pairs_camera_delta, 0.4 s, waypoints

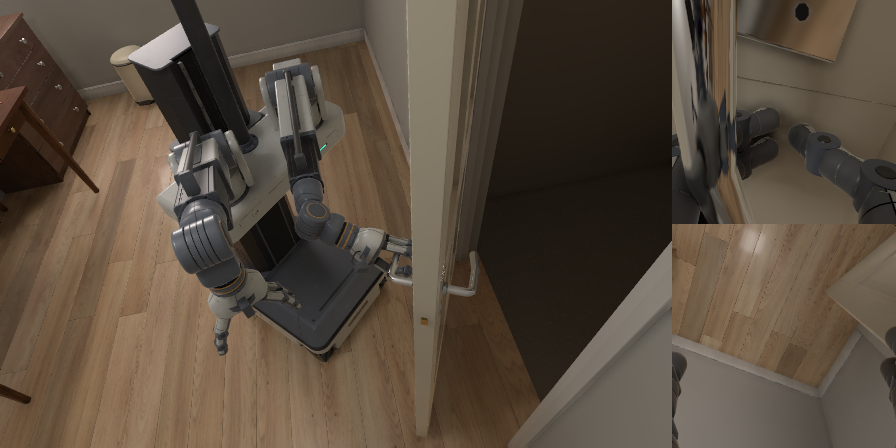R -139 178 745, 16 62 77, 82 -52 25, 126, tips 0 -75 146, 12 74 147, -12 74 147. L 173 93 888, 91 41 4, -33 66 67, 5, tips 0 11 145, 12 -10 145, -12 -10 146. Camera 1730, -15 -61 -77

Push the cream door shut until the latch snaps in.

R: position x=+1 y=+1 z=+0 rotation rx=+0.1 ry=-0.1 rz=+0.0 | L: position x=+93 y=+38 z=-20 rotation rx=-16.0 ry=-3.1 rz=-1.4 grip=+1 thumb thumb_x=+0 thumb_y=+0 thumb_z=+0 index index_x=+0 index_y=-2 index_z=+2 middle middle_x=+0 middle_y=+0 middle_z=+0
